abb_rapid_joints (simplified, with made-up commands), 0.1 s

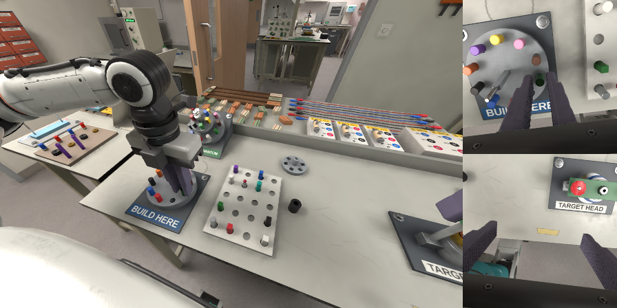R joints 128 59 -89 114 -57 111 -118, 334 -261 203, 0 0 -100, 0 -100 0, 128. L joints 100 62 -82 134 105 -99 77, 312 227 55, 0 0 -100, 5 -100 0, 21. Torso joints 308. Base. Head 21 43. Camera 147 30 382, 68 27 -68, 36 -93 0
T_ROB_R: MoveAbsJ [128.2,58.9,-89.2,114.1,-56.7,111.3,-118.3], v10, fine, tool0;
T_ROB_R: g_MoveTo 128.0;
T_ROB_L: MoveAbsJ [100.1,61.9,-82.1,134.3,105.2,-98.6,76.9], v10, fine, tool0;
T_ROB_L: g_MoveTo 21.4;
Set_torso [308.1];
Set_base [0.0,0.0,0.0];
Set_head [21.3,43.0];

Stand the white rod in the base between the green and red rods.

T_ROB_R: MoveAbsJ [128.1,59.0,-89.3,114.1,-56.8,111.2,-118.4], v10, fine, tool0;
T_ROB_L: MoveAbsJ [104.0,57.8,-80.6,129.9,109.6,-101.3,77.6], v200, fine, tool0;
Set_base [-0.2,0.0,0.0];
